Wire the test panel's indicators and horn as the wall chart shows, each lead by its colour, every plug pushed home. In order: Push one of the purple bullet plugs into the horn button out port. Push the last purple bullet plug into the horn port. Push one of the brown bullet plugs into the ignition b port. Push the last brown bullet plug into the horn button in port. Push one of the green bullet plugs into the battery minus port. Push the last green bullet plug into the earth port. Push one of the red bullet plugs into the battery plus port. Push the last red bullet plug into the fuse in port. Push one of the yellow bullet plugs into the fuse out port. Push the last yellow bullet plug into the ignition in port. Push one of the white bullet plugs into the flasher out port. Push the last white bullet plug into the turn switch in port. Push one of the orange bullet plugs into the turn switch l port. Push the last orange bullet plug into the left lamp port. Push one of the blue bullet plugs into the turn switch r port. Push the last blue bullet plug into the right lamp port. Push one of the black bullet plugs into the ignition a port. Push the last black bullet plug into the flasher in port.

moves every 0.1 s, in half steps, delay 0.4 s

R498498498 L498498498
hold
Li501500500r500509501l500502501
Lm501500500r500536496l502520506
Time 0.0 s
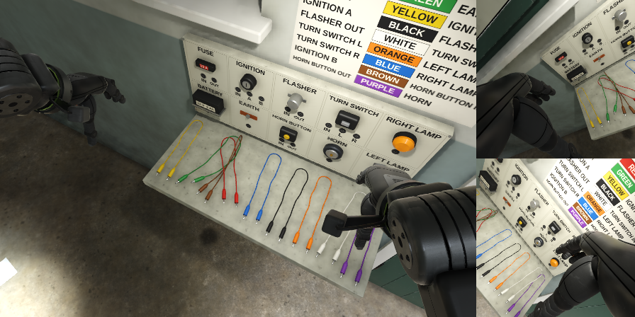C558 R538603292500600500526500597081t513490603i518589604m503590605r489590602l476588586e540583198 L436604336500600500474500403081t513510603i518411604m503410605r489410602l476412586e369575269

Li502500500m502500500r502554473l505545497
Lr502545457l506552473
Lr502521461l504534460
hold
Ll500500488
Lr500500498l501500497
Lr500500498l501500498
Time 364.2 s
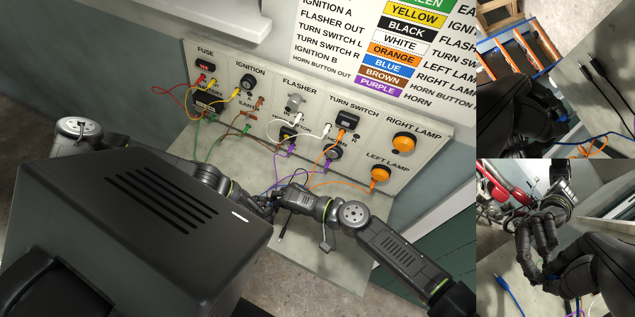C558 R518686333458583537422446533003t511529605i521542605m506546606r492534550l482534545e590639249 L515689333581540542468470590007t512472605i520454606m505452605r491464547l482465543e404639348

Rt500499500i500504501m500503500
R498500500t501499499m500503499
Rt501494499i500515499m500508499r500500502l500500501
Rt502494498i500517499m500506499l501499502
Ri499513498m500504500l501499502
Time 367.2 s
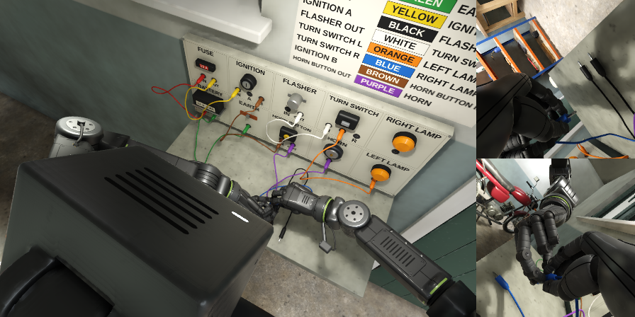C558 R519686333458583537422446533004t511529605i520546605m505545606r492534551l482533545e590640249 L515689333582540542468470590007t512472605i520453606m505452605r491464547l482465543e404639348

Lt500502500i500498500m500498500
Rt503512497r499501499l500501499 Lt500503500i500497500m500496500
Lt500506499i500492499m500491500r500501503l500500502
Lt501504499i500493499m500491500l501502504
Lt501502499m500495500r500503504l500501503
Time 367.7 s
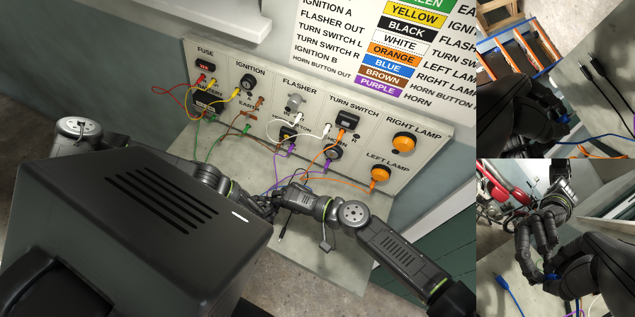C558 R518686333458583537422446533004t511529605i520546605m505545606r492535548l482534544e590640249 L515689333582540542468470590011t512474605i520451606m505450605r491464547l482465543e404639348

Lt501500500i500499500m500501500r500501504l501501504
Lt500499500r500500504l500501504
Ll501501502
L496496496r500500502l500500501
L487494493l500500501
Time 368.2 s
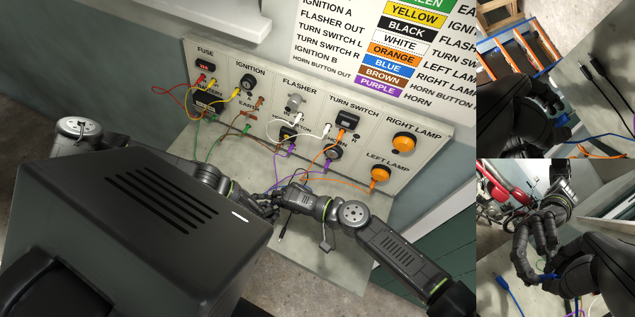C558 R518686333458583537422446533004t513529605i521546605m505545606r491535548l482535543e590640249 L515689333582540542468470590024t512479604i520443605m505441605r491466551l482466546e404639348

L479490488l500500501
L472486484r500500501
R500498498t500511496i498494498m500494497r500501499 L469494491496498502500
R502498496 L466506501491494507500
R506496495 L465516511479484516500
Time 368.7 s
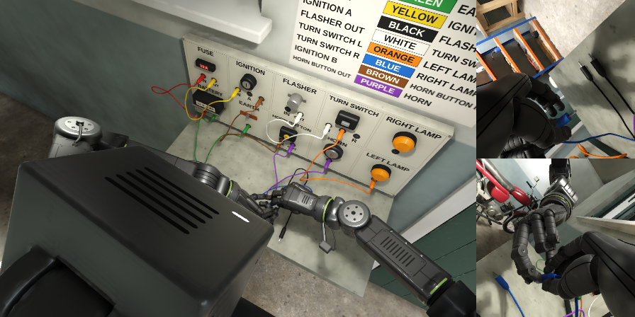C558 R519686333458583537422446533004t513529605i521546605m505545606r491535548l482535543e590640249 L514689333581540542468470590021t512478605i520444605m505444605r491466555l482467550e404639347

R509496493 L467520517466474527500
R513494491498500500500 L471518517457466536500
R513494491496500498500e508484497 L475516516453464540500
R515494491496498498500e508482499 L479514514451462541500
R513494493496498496500 L483516514450462543500
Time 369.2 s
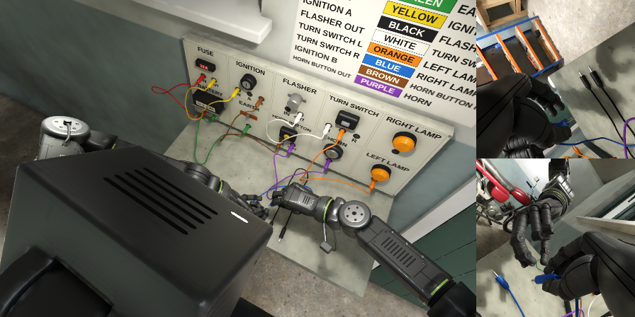C558 R519686333458583537422446533004t512529605i520546605m506545606r491536547l482535543e590640249 L507690333577547543464475590021t512478605i520444605m505444605r491466556l482467550e398637346

R513494491496498496500 L485516513450462543500
R511494491496498496500 L489514511450462543500
R511494491496496498500 L489514511451462541500
R511494491496496498500 L491514511451460541500
R513494493496498498500 L493516511453462540500
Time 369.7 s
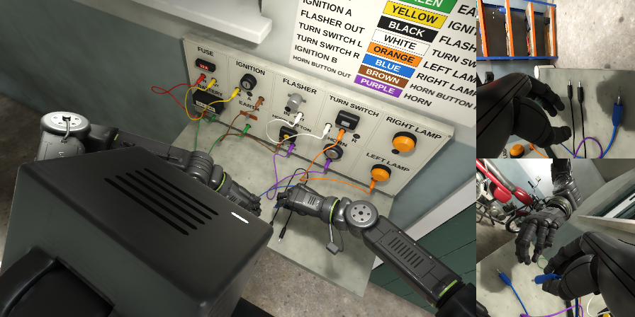C558 R522685331459584535421448533004t512529605i520546605m506545606r491536547l482535543e591637248 L502695336547580538445493583021t512478605i520444605m505444605r491466556l482467550e399635347

R511494493 L493516511457466536500e535500511
R509496493498500498500 L495520509467474529500
R505496493 L495524507478482518500
L494522503487490511500
hold
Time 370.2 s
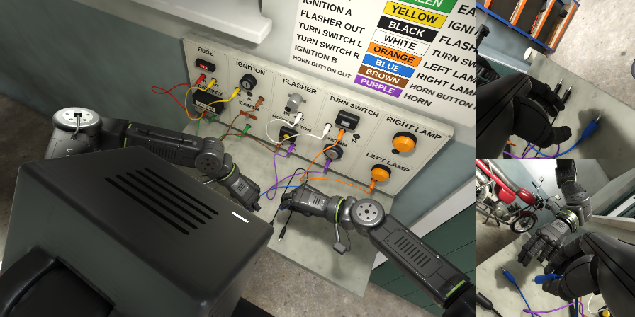C558 R525684329460586531420450534004t512529605i520546605m506545606r491536547l482535543e592634247 L498699338512598513425500566021t512478605i520444605m505444605r491466556l482467550e406635350

R500498498
hold
hold
hold
hold
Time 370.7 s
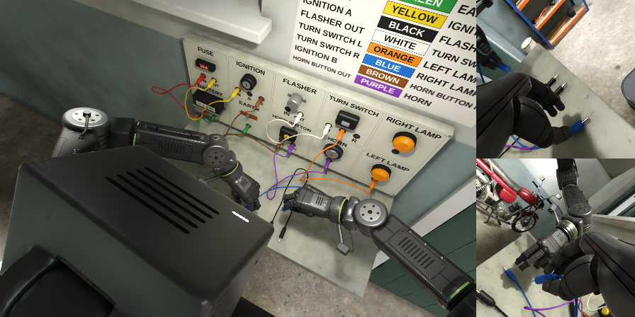C558 R526684329460586531420451534004t512529605i520546605m506545606r491536547l482535543e593633246 L497703339500600500418500558021t512478605i520444605m505444605r491466556l482467550e410636351

L500508498
L500518498
L500530498
L500538498
L500540498
L500540498
L500532498
L498524498t500497500i500502500m500502500
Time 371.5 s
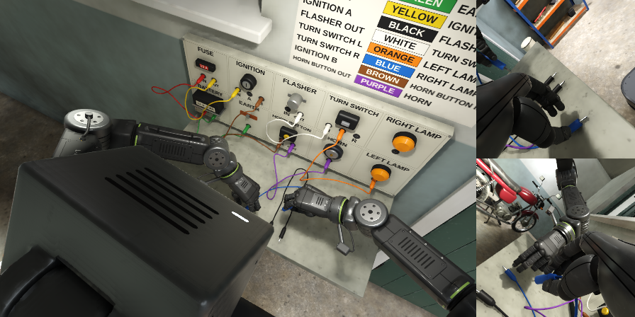C558 R526683329460586531420451534004t512529605i520546605m506545606r491536547l482535543e593633246 L497705339500600500418500558021t512478605i520444605m505444605r491466556l482467550e410637350

L498514498t500495500i500505500m500504500
L498508498t500495500m500504500
Lt500495500i500505500m500504500
L500502498t500495500i500505500m500504500
Lt500494500i500505500m500504500
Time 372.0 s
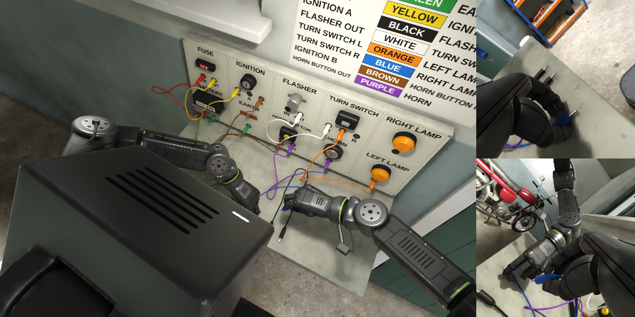C558 R526683329460586531420451534004t512529605i520546605m506545606r491536547l482535543e593633246 L498713339500600500418500558021t512477605i520444605m505444605r491466556l482467550e412641349

Lt500493499i500505500m500504500
Lt500497499i500503500m500505500
L500502498t500492498i499502499m500501499
L500494498t501487496i499504498m500503498r500500498l501500498
R502498500 L500484498t501482494i498506497m499504497
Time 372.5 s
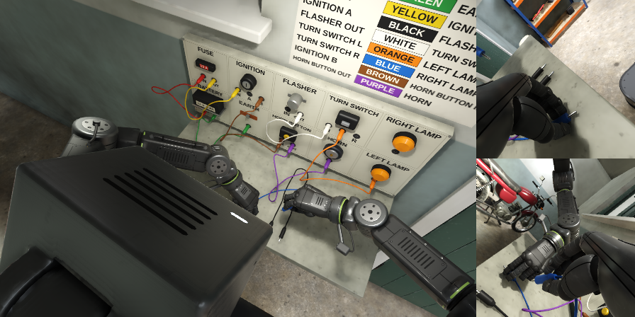C558 R526683329460586531420451534004t512529605i520546605m506545606r491536547l482535543e593633246 L497714339500600500418500558010t513474605i520452606m505450605r491466556l482467550e412641349

R512488505503498494500 L500468498r500500497
R527478510507494485500 L500452498t502485495i498508497m499507497l501500498e493474509
R535470513515488468500t501511497i499495498m499493496 L500428498504502498500r500500498e487462511
R540468516524484452500 L502406498507504493500t502486496r500500498l500500498e483452514
R535470515531480441500 L504402496517508486500
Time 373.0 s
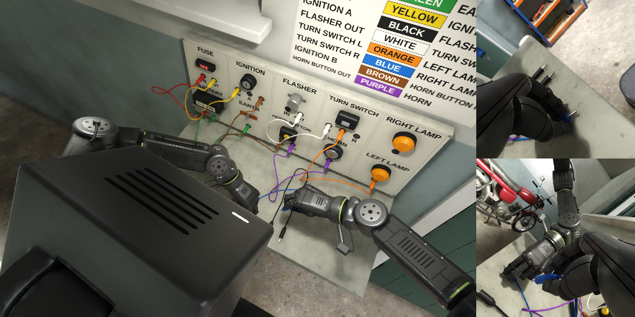C558 R526684329460586531420451534004t512529605i520546605m506545606r491536547l482535543e593633246 L498713339500600500418500558007t512471605i520452606m505451605r491466554l482467549e412641349

R529472513532480437500 L503410494526512478500r500500498l500500498
R527472514532480437500t501514496e504428522 L503424492534516473500
R525474514532478435500t501515495i498494498m499493496 L503436492537518470500m500506497r500500498l500499498
R527474514532478435500t501516495 L505444493539520468500
R528476516532478435500t501515495m499492496 L505448493539520468500
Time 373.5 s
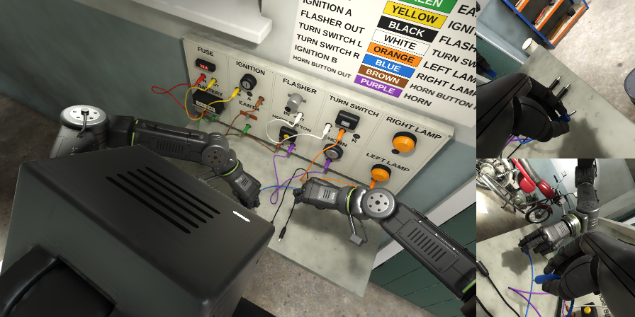C558 R533679332475589537409465524004t512529605i520546605m506544605r491536547l482535543e595625248 L498700339502600503419500559007t512471605i520452605m505451605r492466552l482467547e408633351

R528476516532478435500 L507450493539520468500r500499499l500499499
R528476518532478435500i499493497 L507452491541520468500
R530478517532480435500 L507454493541520468500
R530480519532480437500 L509456493541520468500
R532480519532480437500 L509456493539518468500r500499499l500499499
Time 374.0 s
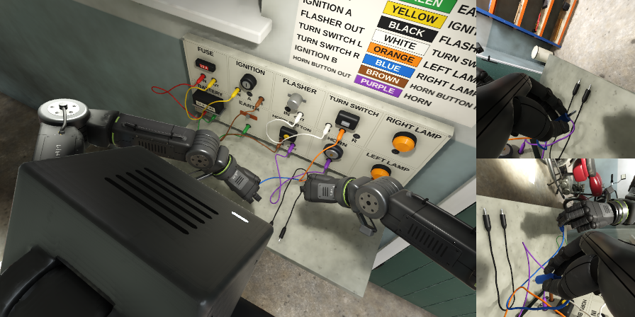C558 R540674336508582557400507505004t512529605i520546605m506545605r491536547l482535543e595611251 L500685339523594526427499568007t512471605i520452605m505451605r492466549l482466544e401628350

R530482519532478435500 L511458493539518468500
R530484521534478435500 L512460495539518468500
R530484523534478435500 L514460495541520468500
R534486525534478437500 L516462497541520468500
R537486529532480437500 L518460496541520468500
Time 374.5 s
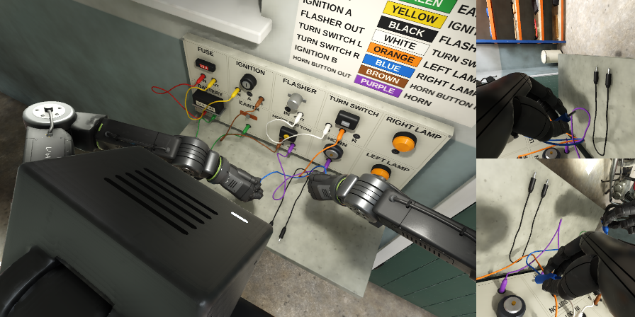C558 R548668341532553579417555497004t512529605i521546605m506545605r491536547l482535543e594606253 L503674338551572548437492578007t512471605i520452605m505451605r492465548l482465543e395628348

R541488536529482443500 L522456496535518471500
R544488546526484451500 L526454496532514475500
R542492546517490468500 L524458496523510484500
R534498541 L522466496513506491500
R520500526e495496516 L514478497
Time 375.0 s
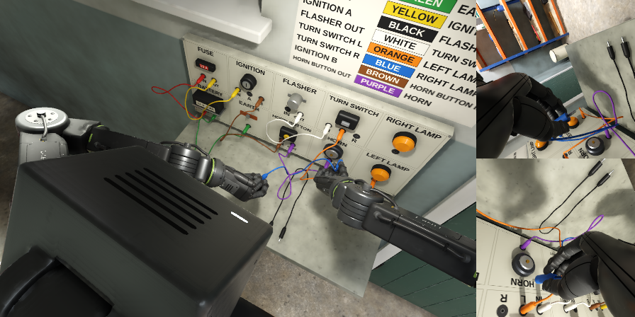C558 R555664347534516593451587503004t512529605i521546605m506545605r491536547l482535543e594609254 L507665338571542556446482582007t512471605i520452605m505451605r492465547l481464543e392630345

hold
R502498502500500498500t501511497i498496499m499494497
L498498496500500498500
hold
Ri499495498
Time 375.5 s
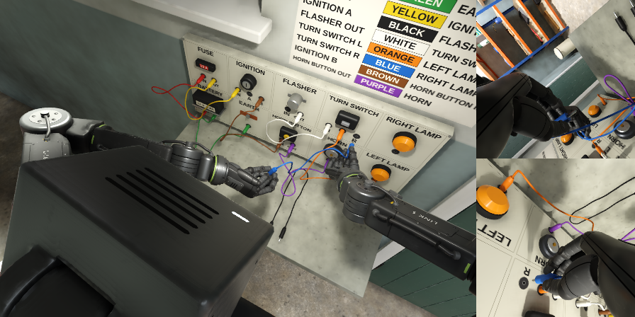C558 R562662356529498596470595511004t512529605i521546605m506545605r491536547l482535543e593610257 L511657338579525556449476583007t512471605i520452605m505451605r492465547l481464543e394630346

hold
R502500502504504500500
R505502506510510495500 L500498498
R505502510512514495500
R503502508
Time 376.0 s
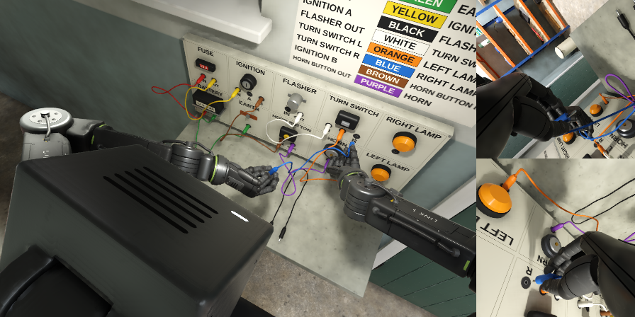C558 R563662357529498596471595511004t512529605i520546606m506545605r491536547l482535543e593610257 L512656338579524556449476583007t512471605i520452605m505451605r492465547l481464543e394630346

R503500508 Lt501486495r499499499
R505500508
R507498509
R507498511
R505498510
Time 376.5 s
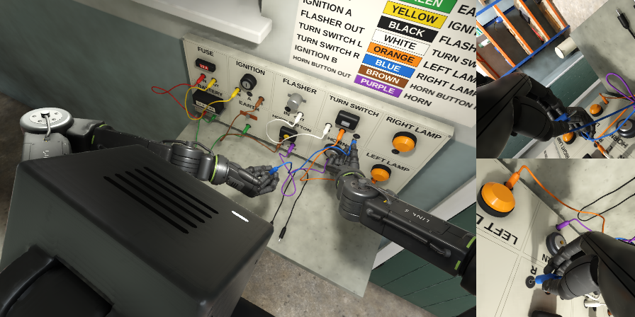C558 R564663358534492594474595517004t512529605i520546605m506545605r491536547l482535543e592613259 L512656338579524556449476583007t512471605i520452605m505451605r492465547l481464543e394630346

hold
Rt501513496i498495498
Rt501514495i498494498m499493497
Rt501516495
hold
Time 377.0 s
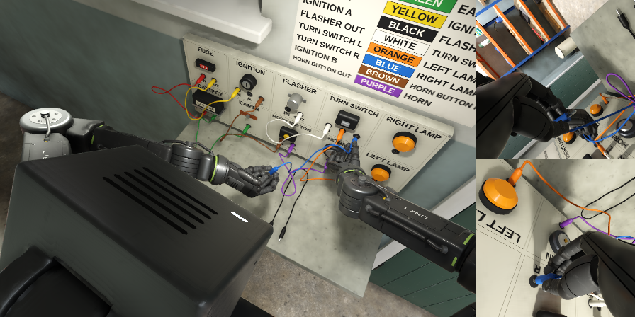C558 R565663360535492593474595518004t512529605i520546605m506544605r491536547l482535543e592613260 L512656337579524556449476583007t512471605i520453605m505451605r491464547l481464542e394630346

Rt502517494i498492497m499491496
R505498506t502521492i498490496m499490494
R507498507m499489494
R509496511t502522491
R511496511
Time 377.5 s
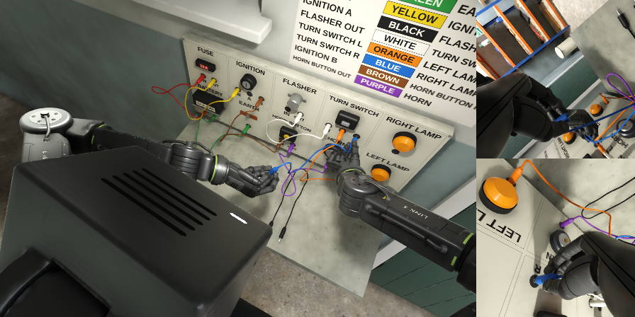C558 R565663360535492593474595518004t512529605i520546605m506545605r491536547l482535543e592613260 L512656337579524556449476583007t512471605i520453605m505451605r491464547l481464542e394630346

R513496513
R515498515
R516498517
R516498519
hold
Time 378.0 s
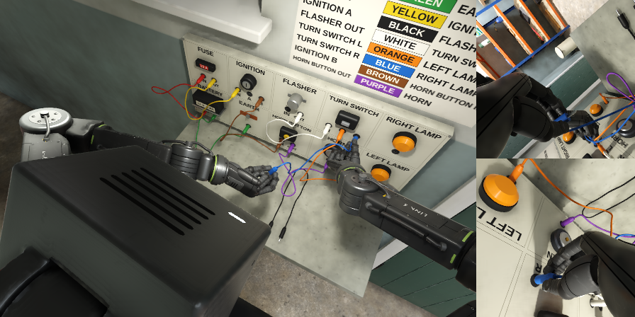C558 R566662362534492594474595518004t512529605i521545605m508545605r491536547l482535543e592613261 L512656337579524556449476583007t512471605i520453605m505451605r491464547l481464542e394630346

Rt504522491m497490495
hold
hold
hold
hold
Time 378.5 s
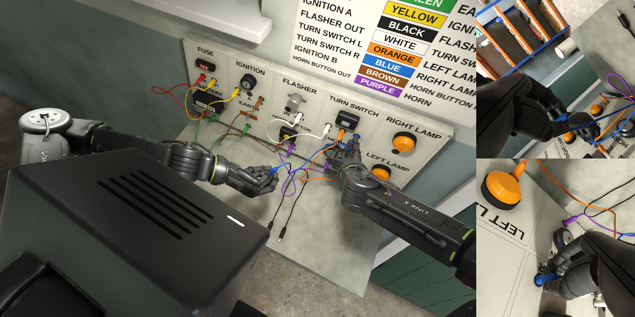C558 R567663363534492594474595518003t511529605i521545605m507545605r491536547l482535543e591613262 L512656337579524556449476583007t512471605i520453605m505451605r491464547l481464542e394630346

R504498502t502511497i498495499m500494498
R500498496t500499500i500499500m501500500
R499498494i500501500m500501500
Rt500499499i500501499m500501499
R497496492t500499500i500502500m500502500
R493498487t500498500i500503500m500503500
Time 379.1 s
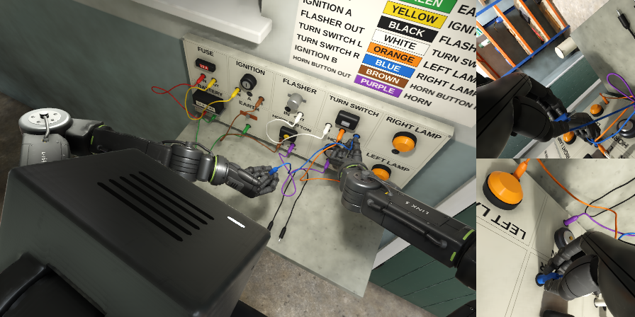C558 R567662363535492593474595518003t510530605i520545606m505546606r491536547l482535543e591613262 L512656337579524556449476583007t512471605i520453605m505451605r491464547l481464542e394630346

R485498467t501492500i501510500m500510500r500499503l500500501 L498502496
R473498446500500502500t502495500i500510499m499510499l500498505 L500508496
R453496424493504515500i499507500m500506500r500498506l500499504 L500514496500502502500
R438492411485510532500i499502500m500501500r500500503l500499502 L497520494
R432490418476514548500t501500500r500500503l501499502 L498522496500504504500
